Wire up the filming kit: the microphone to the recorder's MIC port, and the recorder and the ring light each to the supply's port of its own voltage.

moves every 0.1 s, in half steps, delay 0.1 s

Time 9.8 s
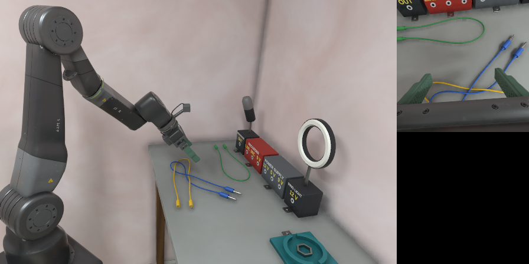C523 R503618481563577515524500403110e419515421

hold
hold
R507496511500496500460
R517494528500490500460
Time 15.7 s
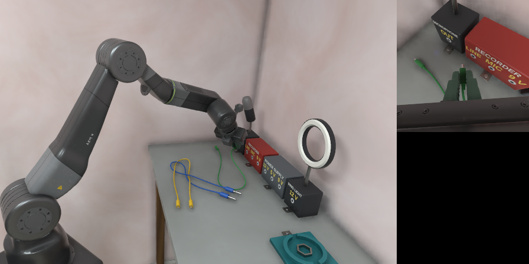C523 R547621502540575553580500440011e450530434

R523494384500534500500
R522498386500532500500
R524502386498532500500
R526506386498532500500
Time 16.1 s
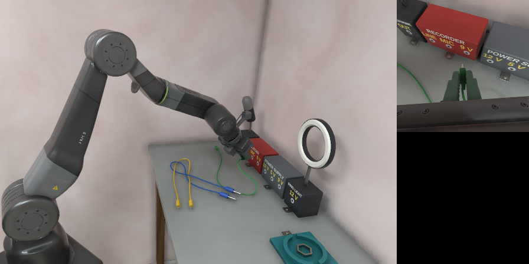C523 R552621476551575542563500422011e448526425

R528508387498532500500
R530512387500534500500
R534516389500534498500
R539522398498532498500
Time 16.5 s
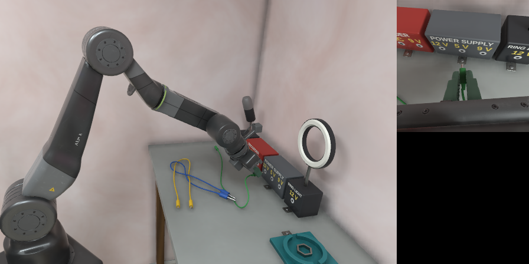C523 R558624451560575528541500409011e450525419

R541526410498528500500
R542526435500516500500
R541524459500506500500
R533516480
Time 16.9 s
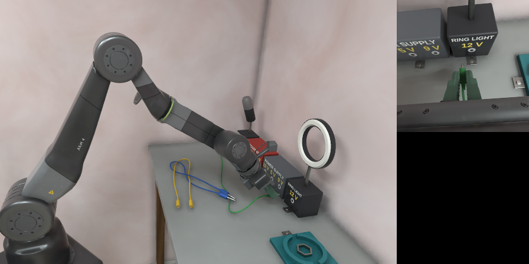C523 R567629434564575517526500403011e458529416

R521506495
R508500501
R500498500
hold
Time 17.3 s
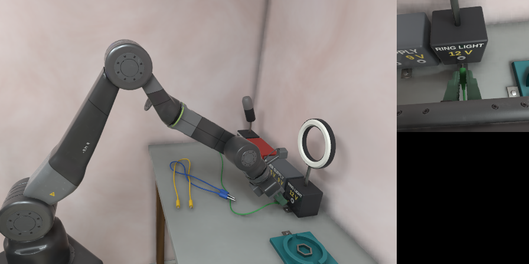C523 R572631432564575517526500403011e461531416

hold
R498498500
R502498502
R506500503
R508500503
R510498501
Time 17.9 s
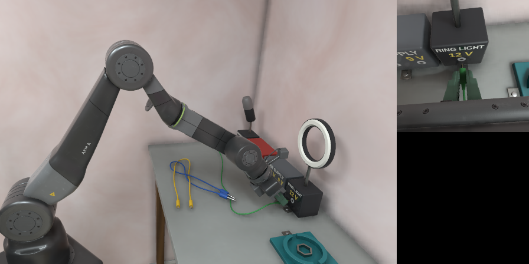C523 R573632432564575517526500403011e462532417

R510496501
R508498503
R508498503
R510496503
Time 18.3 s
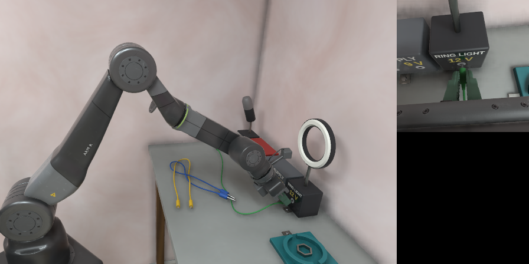C523 R575632433563575517526500403011e464533417

R514496504
R516496504
R518496504
R521496507
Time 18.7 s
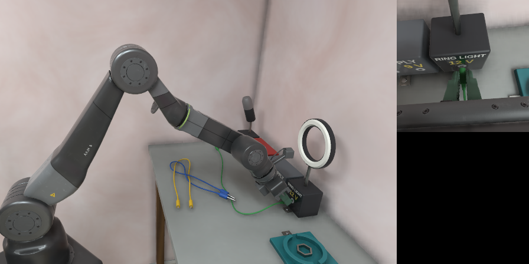C523 R576632433562577517526500403011e464534417

R500500500500500498500
R494498497500500496500
hold
R494498497
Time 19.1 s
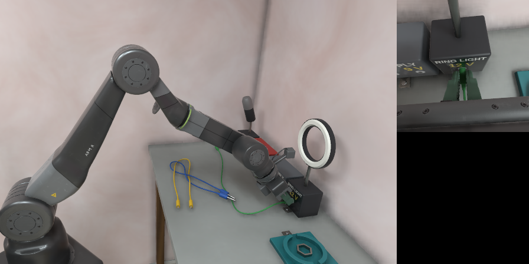C523 R577632434563575517526500403011e464534417

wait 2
R490496497500500498500
R489496495
R487496494
hold
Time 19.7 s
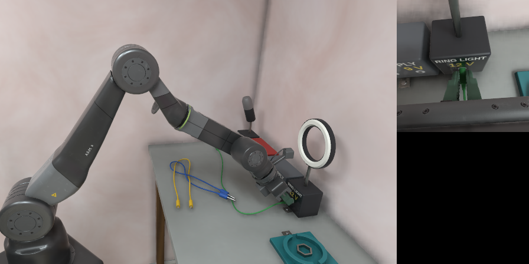C523 R577632433565574517526500403011e464533417

hold
R496496500500500500500
hold
hold
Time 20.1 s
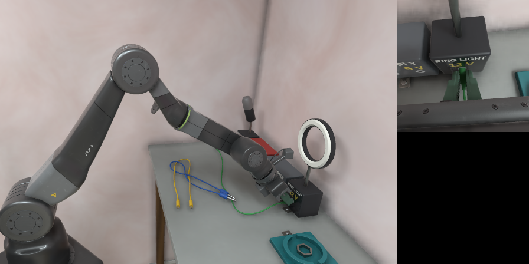C523 R577632433565574517526500403011e464533417

hold
R498498500
hold
hold
hold
R498498500500500500525
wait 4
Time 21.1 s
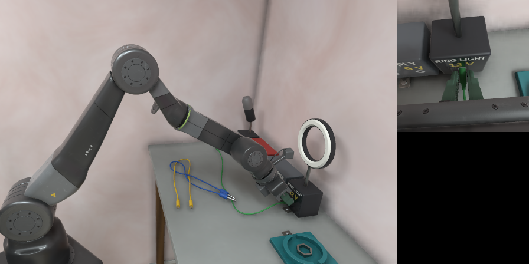C523 R577632434564574517526500403035e464534417

hold
R494494499
R482484498500502502500
R466472502500498502500
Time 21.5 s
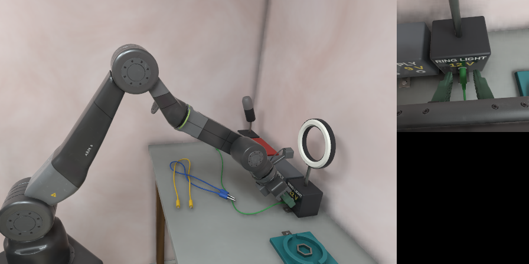C523 R576631433564575517526500403036e463532417

R453458524500488500500
R446454548500476498500
R441458571500462498500
R441466587500452500500
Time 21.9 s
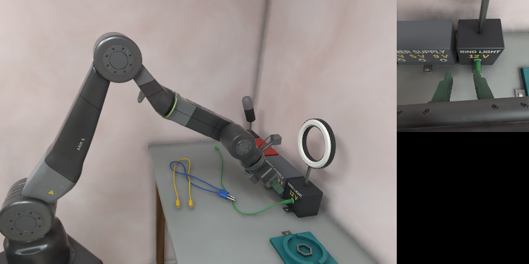C523 R564622443561574528542500409036e453526416

R441472597502448500500
R443478604502446498500
R446482608502446498500
R448488610502448500500
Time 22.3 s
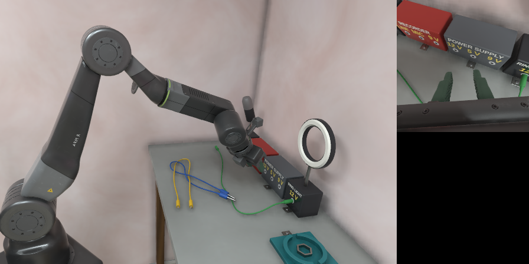C523 R553617466546574550574499433036e449524418

R450494611502448500500
R452496611502450500500
R454500613502450500500
R454504613502450500500
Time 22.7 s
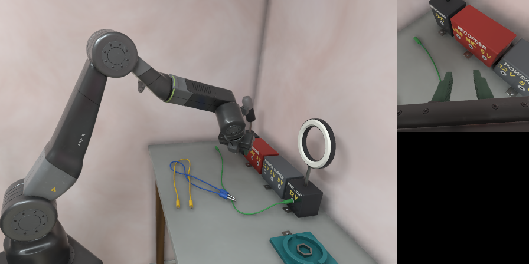C523 R543616491524573564594500466036e452528425

R456508611504452500500
R458514608504452500500
R461520604502454500500
R463524598502458500500
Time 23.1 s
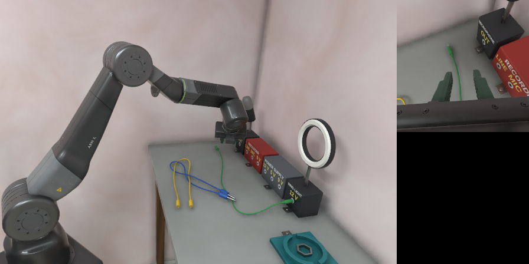C523 R534620515499572569600500501036e459537437

R472530581502464500500
R479530558502472500500
R486524534502484500500
R492516515502492500500
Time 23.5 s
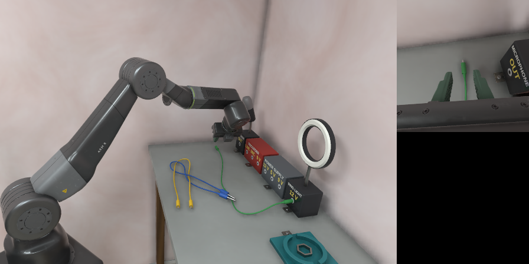C523 R530626530484571568597500523036e465546446

R495508505
hold
hold
R500500500
R497508506
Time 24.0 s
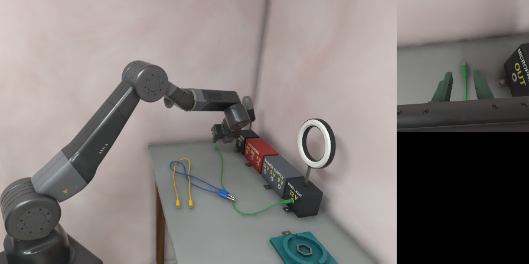C523 R530627530483571568597500524036e465547447

R497516512
R494528519
R493534523
R494534519
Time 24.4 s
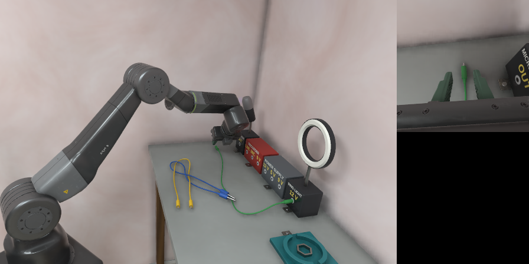C523 R529633534483571568597500524036e467551450

R494528513
R495518507
R498510504
R498504502
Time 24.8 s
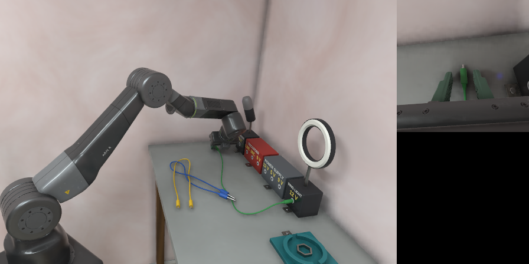C523 R529638537483571568597500524036e468553452

hold
hold
R498498498500500500464
hold
hold
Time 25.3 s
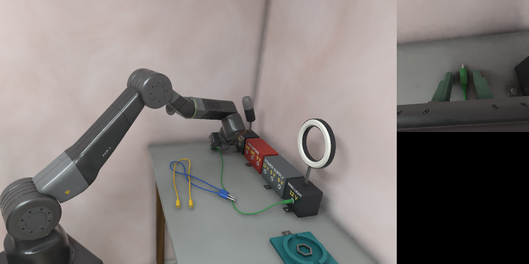C523 R529639537483571568597500524036e468554452

hold
hold
hold
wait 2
R498482498
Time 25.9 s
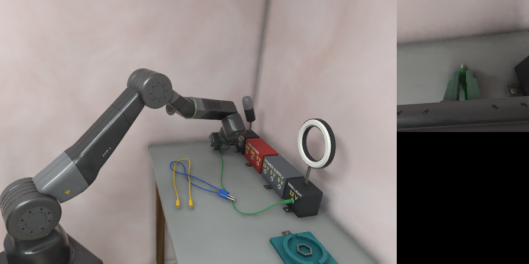C523 R529639537483571568597501524011e468554452

R501466492500504500500
R507450477500518500500
R511442457500536500500
R518444440500550498500
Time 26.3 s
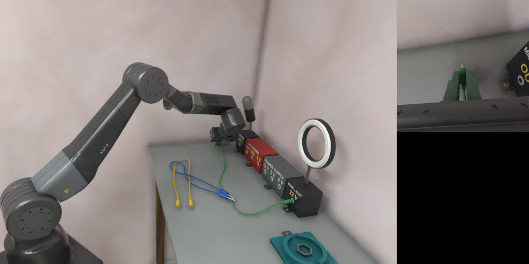C523 R530629532492571570600501510011e462545447

R521456426500558498500
R522468418498562500500
R525476414498562500500
R525486412498562500500
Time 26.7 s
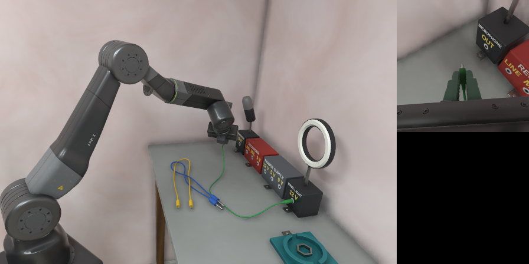C523 R535622514525571566593500464011e450531436

R527494411498562500500
R526498419498556498500
R523502430500550498500
R521504442500542498500
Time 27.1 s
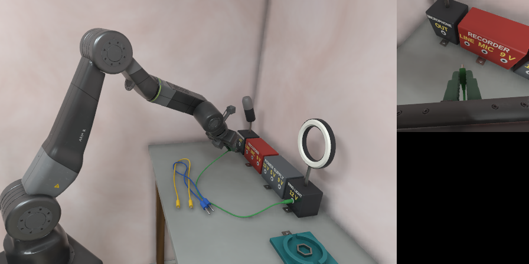C523 R541621496550571549570500429011e444526432

R518506450498534500500
R518508456500530500500
R517508462500528500500
R517510464500528500500
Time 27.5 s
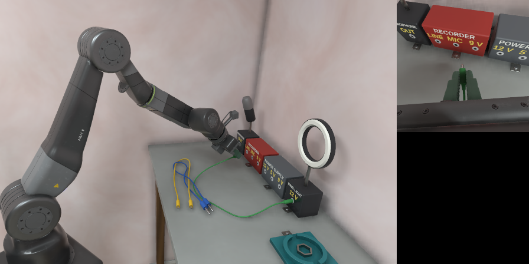C523 R545623486560572536551500414011e444526432

R519512462500528498500
R525516461500530498500
R531518460502530498500
R540522467502522500500
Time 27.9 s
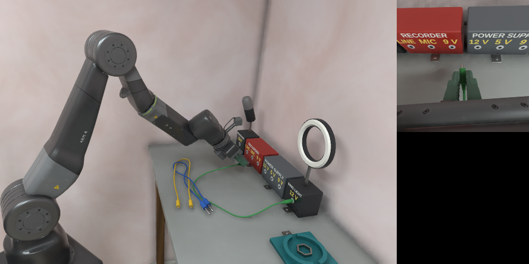C523 R550627477567571521531500405011e449528431

R543524475500512500500
R536518488
R523508497
R508500501
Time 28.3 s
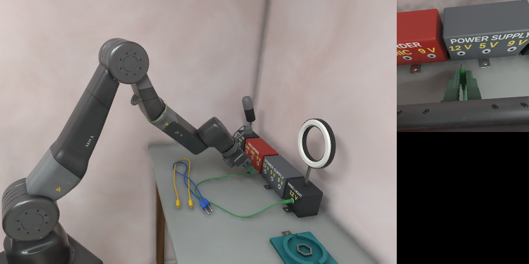C523 R558632474568571518526500403011e456532432

R502498502
hold
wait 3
R496496500
hold
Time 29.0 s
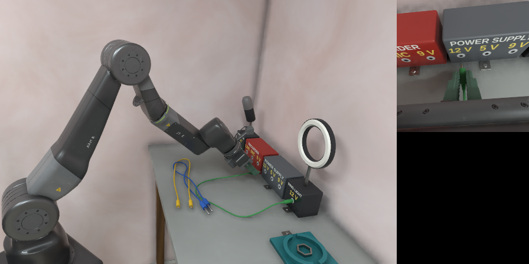C523 R559632474568571518526500403011e456533432

hold
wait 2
R500498500
R504498500
R508498503
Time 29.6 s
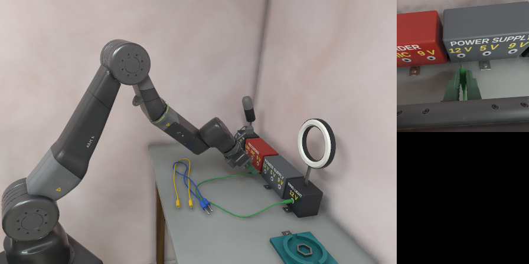C523 R559631475568571518526500403011e456533433

R508498503
R508498503
R508498501
R508500501
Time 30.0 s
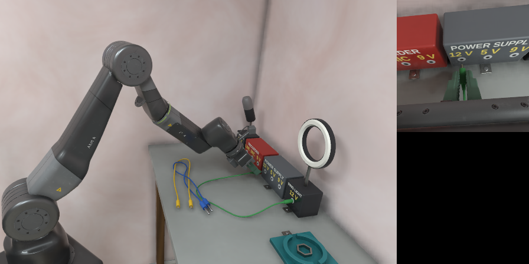C523 R561631475568571518526500403011e457534433

R508498503
R510498503
R510496503
R510498501
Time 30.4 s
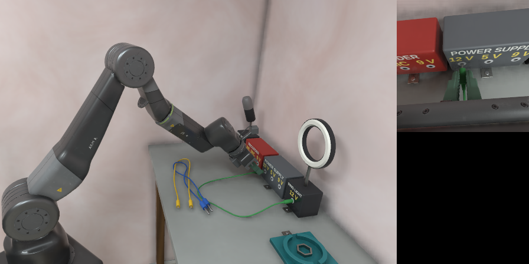C523 R564632476568571518526500403011e458535434

R510498503
R512498503
R514498504
R518498504
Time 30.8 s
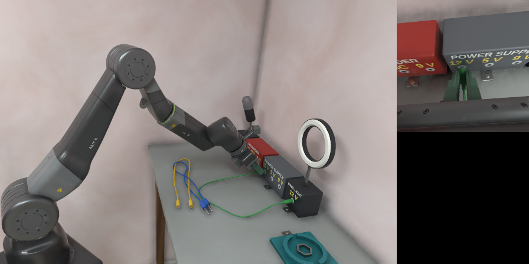C523 R565632476567572518526500403011e459536435

R518498504
R520496504
R500500500500500500500
R500498500500500498500
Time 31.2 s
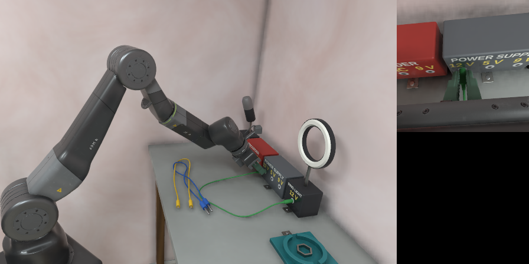C523 R566632477567572517526500403011e459536436

hold
R502498498
hold
hold
R498496498502500496500
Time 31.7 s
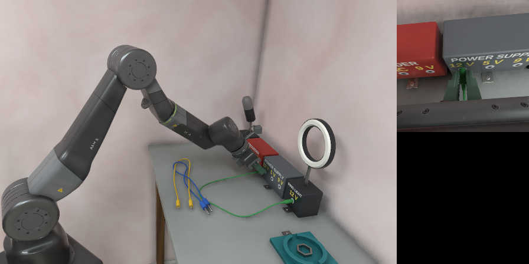C523 R566632477567572517526499403011e459536435

R496496498
hold
hold
hold
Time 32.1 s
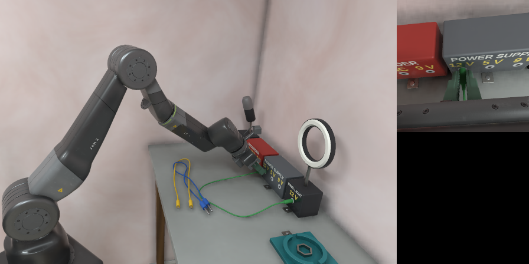C523 R566632477568571518526500403011e459536435

R496496498500502500525
hold
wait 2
R496498498
hold
